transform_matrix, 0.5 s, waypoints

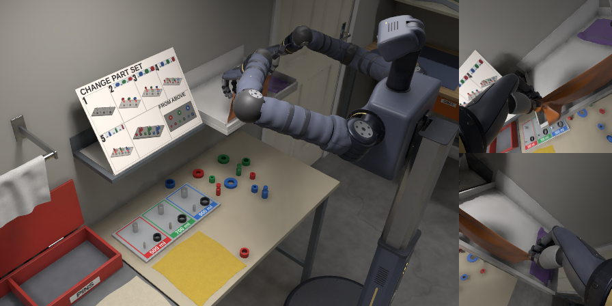R 573 -92 510, 7 -1 -100, 100 -3 7, 0, tips 15 42 124, 22 50 126, 3 46 125, -12 47 122, -28 49 109. L 583 118 505, 7 0 -100, -99 8 -7, 0, tips 13 -43 125, 22 -52 126, 2 -52 126, -12 -47 122, -28 -49 109. Base. Camera -308 1377 1431, 46 -64 -62, -79 -61 4
right matrix: 0.029 0.997 0.068 0.573 1.000 -0.029 -0.005 -0.092 -0.003 0.068 -0.998 0.510; gripper: 0.000; thumb: 0.015 0.042 0.124; index: 0.022 0.050 0.126; middle: 0.003 0.046 0.125; ring: -0.012 0.047 0.122; little: -0.028 0.049 0.109
left matrix: -0.079 -0.994 0.070 0.583 -0.997 0.079 -0.004 0.118 -0.002 -0.070 -0.998 0.505; gripper: 0.000; thumb: 0.013 -0.043 0.125; index: 0.022 -0.052 0.126; middle: 0.002 -0.052 0.126; ring: -0.012 -0.047 0.122; little: -0.028 -0.049 0.109
base: 0.000 0.000 0.000

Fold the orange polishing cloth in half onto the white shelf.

right matrix: 0.029 0.998 0.059 0.577 1.000 -0.029 -0.003 -0.093 -0.001 0.060 -0.998 0.497; thumb: 0.021 0.081 0.101; index: 0.018 0.026 0.113; middle: 0.006 0.036 0.119; ring: -0.012 0.048 0.122
left matrix: -0.080 -0.995 0.061 0.587 -0.997 0.080 -0.001 0.119 -0.004 -0.061 -0.998 0.493; thumb: 0.021 -0.084 0.101; index: 0.018 -0.027 0.114; middle: 0.005 -0.039 0.119; ring: -0.012 -0.048 0.122
